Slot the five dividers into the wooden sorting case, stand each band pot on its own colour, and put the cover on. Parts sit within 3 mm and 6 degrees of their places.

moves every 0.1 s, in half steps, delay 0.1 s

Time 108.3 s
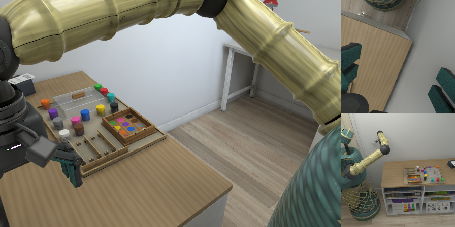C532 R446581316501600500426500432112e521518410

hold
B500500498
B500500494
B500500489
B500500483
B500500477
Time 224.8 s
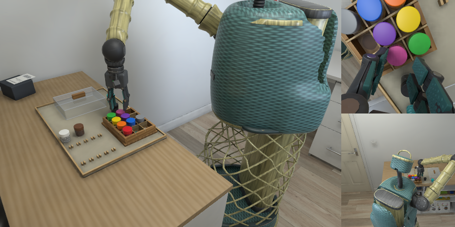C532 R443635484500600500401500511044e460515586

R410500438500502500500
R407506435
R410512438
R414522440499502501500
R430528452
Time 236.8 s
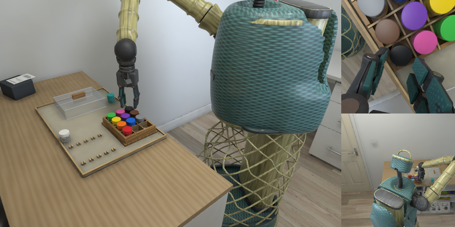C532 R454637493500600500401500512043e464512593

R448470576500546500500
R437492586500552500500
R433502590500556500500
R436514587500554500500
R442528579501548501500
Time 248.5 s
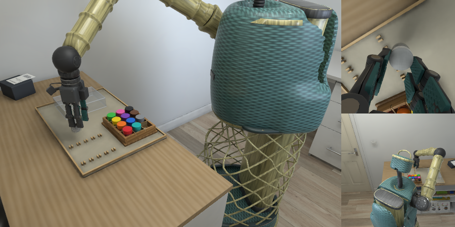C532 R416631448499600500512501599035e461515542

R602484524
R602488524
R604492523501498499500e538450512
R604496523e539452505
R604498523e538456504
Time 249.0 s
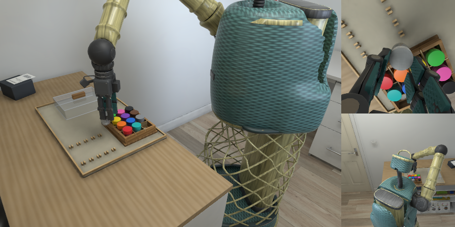C532 R443628455499600500511500599035e470499547

R604500523500498497500e538458504
R602502524
R599502524
R591504521
R567504515
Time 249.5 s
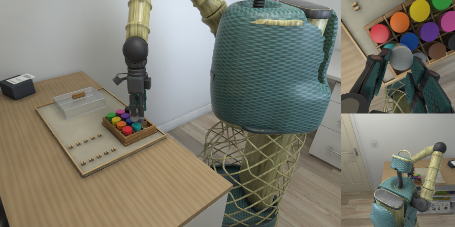C532 R470628461499600500511500599035e482487548

R542504508
R520504504
hold
hold
hold
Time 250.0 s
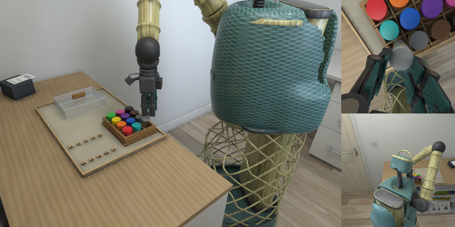C532 R478629463500600500511500599035e486484546

R501514499
R500528497
R499538499
R500540500
R501536501
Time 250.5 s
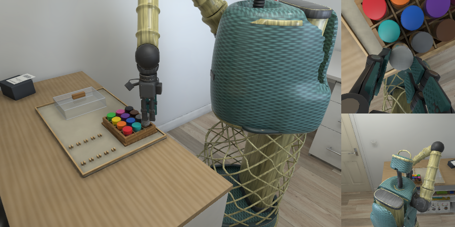C532 R478635463500600500511500599035e484486543

R500530500
R500522500
R500514500
hold
R500502500
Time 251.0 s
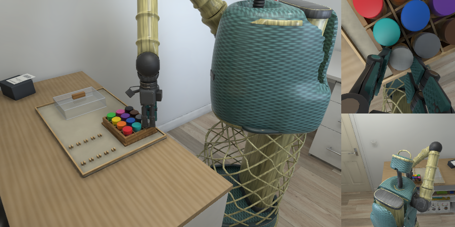C532 R478641463500600500511500599035e482489538

hold
hold
R500500500
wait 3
R500500500500500500510
R500500500500500500508
hold
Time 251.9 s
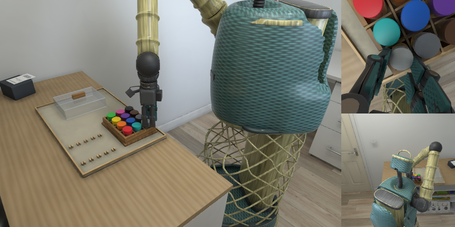C532 R478641463500600500511500599035e482489538

hold
R500494500
R500482500
R496468504500498500500
R481452512500494500500
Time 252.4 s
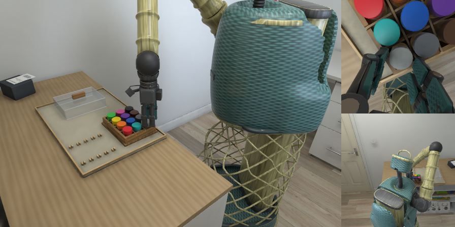C532 R478639463500600500511500599043e483488539

R459450523500488500500
R433468539500482500500
R414488548500478500500
R406496551500476500500
R406496551500476500500
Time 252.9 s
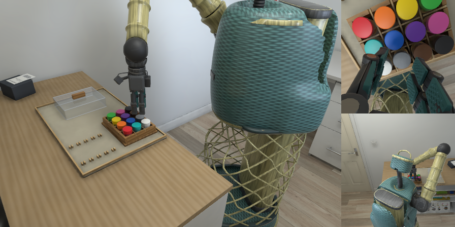C532 R464630471500600500498500600043e477490558

R408498553501476501500
R408500553501476501500e475534562
R408498550501474501500
R409498552501474501500
R408500553501476501500
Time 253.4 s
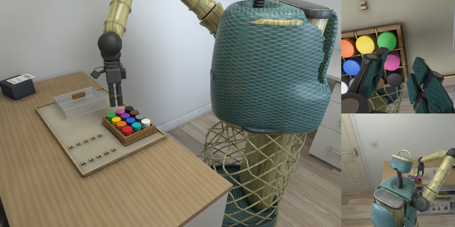C532 R439630485500600500475500597043e469501578

R408500553500476500500
R408500550500476500500
R408500550501476501500
R409500552501476501500
R411500550501476501500
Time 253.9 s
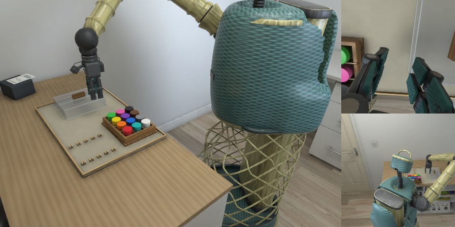C532 R415630499501600500453501588043e463513592

R412502549500476503500
R424504541500480503500
R446504530501486501500
R471502515501492501500
R488500505
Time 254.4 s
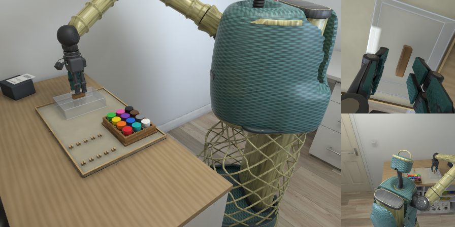C532 R394631511501600500437500578043e459523599

hold
R501500499500500500500
hold
hold
hold
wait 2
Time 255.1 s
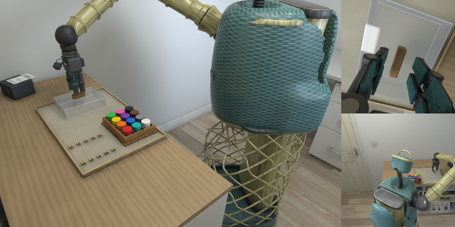C532 R392631512500600500436500577043e459524599

hold
R503514500500502500487
R504528499
R503532500500502500500
R501526499
R501514499
R501506499500500500478
